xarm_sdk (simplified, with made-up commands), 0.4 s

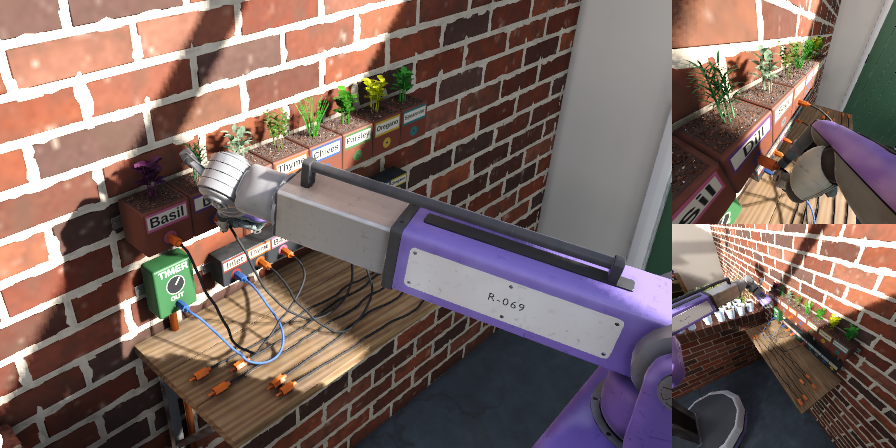R 774 101 264, 53 12 -84, 8 -99 -9, 0, tips 15 43 121, 16 60 122, 6 36 82, -8 29 72, -16 31 62. Base. Camera -41 696 878, 58 -62 -53, -73 -68 0
arm.set_servo_cartesian([773.9, 101.3, 263.8, -174.1, -32.3, 1.4])
arm.set_gripper_position(0)
arm.move_thumb(14.6, 43.0, 121.4)
arm.move_index(16.0, 60.2, 121.8)
arm.move_middle(6.1, 36.3, 82.3)
arm.move_ring(-8.1, 29.2, 71.6)
arm.move_little(-16.3, 30.9, 62.1)
base.move(0.0, 0.0, 0.0)

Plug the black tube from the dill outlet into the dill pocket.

arm.set_servo_cartesian([786.3, 102.9, 263.9, -174.1, -32.4, 1.5])
arm.move_thumb(17.1, 62.0, 113.4)
arm.move_index(19.0, 43.5, 116.9)
arm.move_middle(6.1, 35.3, 78.3)
arm.move_ring(-8.0, 27.6, 65.5)
arm.move_little(-16.4, 30.8, 57.1)
base.move(-0.1, 0.0, 0.0)
